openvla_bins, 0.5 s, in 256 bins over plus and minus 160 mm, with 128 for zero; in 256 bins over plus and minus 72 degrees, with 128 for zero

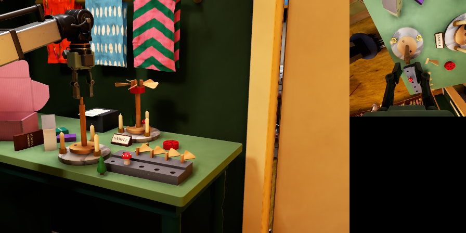R -298 -76 1184, 0 97 25, 69 -18 70, 34. Base. Camera 426, 0 -97 -24

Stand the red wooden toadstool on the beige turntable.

188 183 88 143 161 142 118 128 128 128
